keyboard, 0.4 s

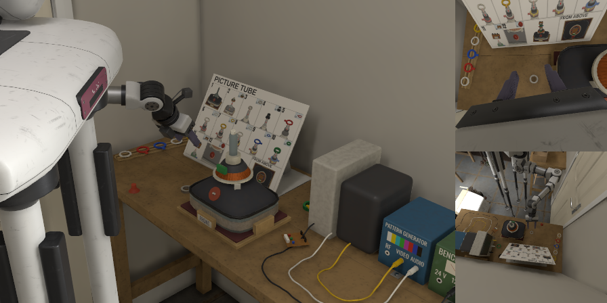R -120 694 1487, 36 79 49, 80 0 -59, 54. Base. Camera 1635, 0 44 90, 100 0 0

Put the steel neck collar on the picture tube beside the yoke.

> a9 f87 w10 i1 e8
